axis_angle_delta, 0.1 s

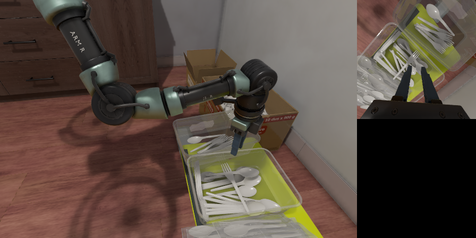R 397 -253 423, 7 2 -100, 94 32 7, 25. Camera 60 -473 836, 39 67 -64, 86 -50 0

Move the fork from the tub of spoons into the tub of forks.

position: -0.8 -1.4 -0.8; rotation: 0.06 -0.22 -0.97 9.2
